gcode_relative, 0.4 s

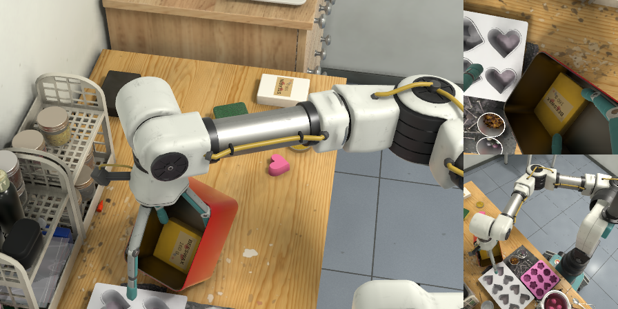R 388 337 93, -1 -2 -100, 86 -51 0, 142, tips 0 -97 199, 42 52 208, -42 55 208. Camera -333 237 1081, 68 0 -73, -1 -100 0

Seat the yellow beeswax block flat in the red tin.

G91 G1 X7.4 Y-5.7 Z2.2 A3.3 B4.8 C0.1 S174.9
